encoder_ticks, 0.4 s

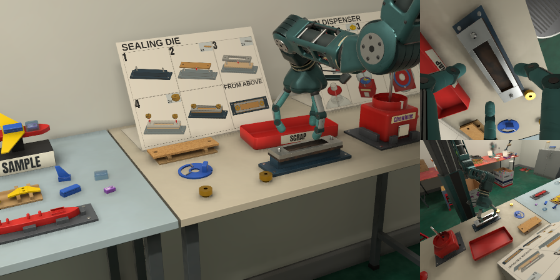R joints 19 20 74 -37 -78 -111, 475 -207 89, 0 0 -100, -8 100 0, 85, tips 0 -51 153, 44 25 153, -44 25 153. Torso joints 810. Base. Camera -109 801 517, 61 -70 -37, -76 -65 -4
2269,2276,2890,1631,1158,782,85,0,-51,153,44,25,153,-44,25,153,810,0,0,2048

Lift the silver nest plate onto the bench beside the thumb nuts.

2268,2278,2846,1624,1193,809,85,0,-50,152,43,25,153,-43,25,153,810,0,0,2048
